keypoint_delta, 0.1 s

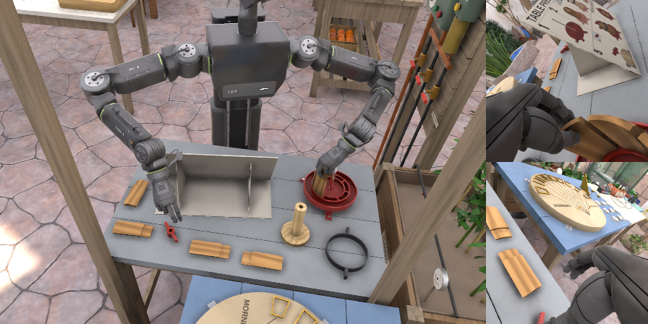R -181 922 740, 17 98 6, 29 1 -96, 65, tips 13 1 105, 20 79 106, 6 79 106, -8 34 55, -18 33 50. L 313 926 922, -5 100 1, 88 4 47, 3, tips 13 -33 105, 20 -49 105, 5 -48 105, -9 -36 47, -18 -35 43. Base. Camera 1837, 2 69 72, 100 -3 0

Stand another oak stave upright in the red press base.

R445500513503500488474502501t500510500i499496500m500495499r500500498l500500499 L500503502496500496504501500t501495498i500503499m500503499r500501500l500501501 B500500500
